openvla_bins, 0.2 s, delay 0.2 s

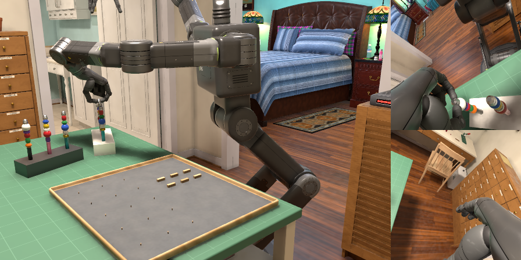R -383 -516 1600, 1 96 27, -97 8 -24, 96, tips 15 -12 123, 21 106 124, 4 106 125, -13 107 122, -28 104 102. L -350 -94 1351, 0 96 29, -72 20 -66, 3, tips 18 -34 106, 19 -58 107, 7 -45 62, -10 -42 56, -22 -42 51. Base. Camera 423, -1 -96 -28

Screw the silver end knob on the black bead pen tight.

128 128 128 128 128 128 255 128 128 128 128 128 128 128 128 128 128 128 128 128 128 128 128 127 128 129 130 128 0 128 128 128 128 128 128 128 128 128 128 128 128 128 128 128 128 128 128
